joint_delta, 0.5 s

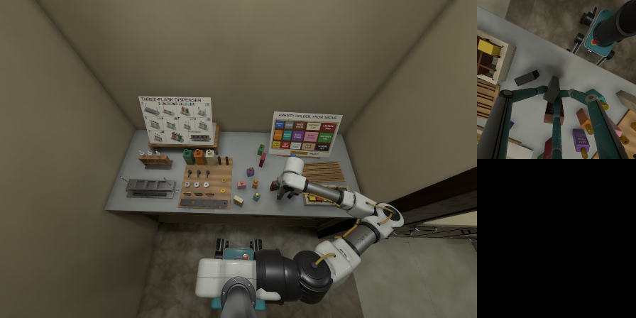R joints 65 63 -76 136 75 -92 -14, 418 -229 112, 0 0 -100, 8 100 0, 13, tips 0 -27 201, 5 3 201, -5 3 200. Torso joints 411. Base. Camera 52 -7 1099, 50 2 -87, 3 -100 0

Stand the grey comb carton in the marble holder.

R546509515497556477511487t500514496i495491497m507490495 B500500500
